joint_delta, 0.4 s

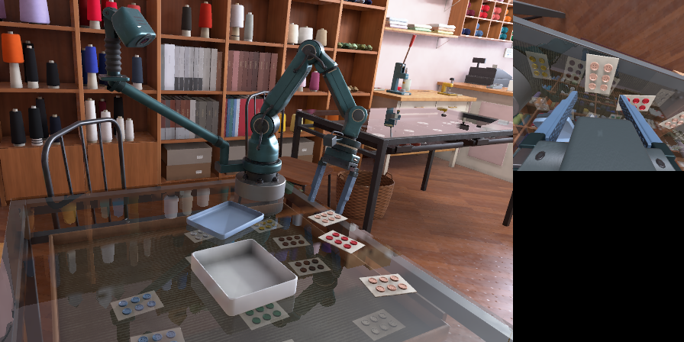R joints -43 22 125 -23 45 -41, 222 69 47, 8 -31 -95, 97 22 1, 80. Camera 936 -536 426, -83 46 -32, 46 88 8

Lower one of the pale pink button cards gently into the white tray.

R495546488502478533500
